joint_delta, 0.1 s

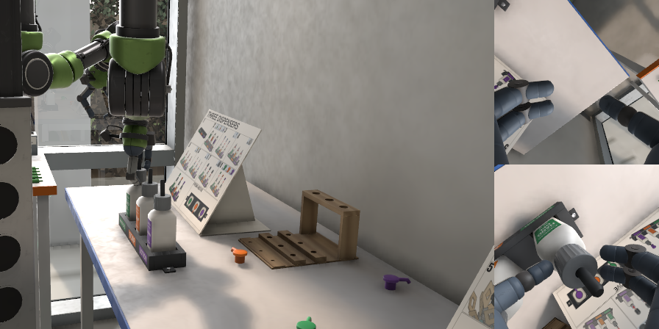R joints -55 -1 95 4 -110 15, 311 105 133, 29 27 -92, 69 61 40, 46, tips 0 -32 129, 12 31 131, -12 31 130. L joints 18 -7 118 -42 -107 -102, 367 386 241, 0 0 -100, -34 94 0, 45, tips 0 32 130, 12 -31 131, -12 -31 131. Torso joints 816. Base. Camera -479 -1051 464, 69 69 -20, 71 -70 5

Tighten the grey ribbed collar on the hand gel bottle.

R516505494383505096499t500500500i500500500m500501500 L500500500500500500499t500500500i500500499m500500499 B500500500
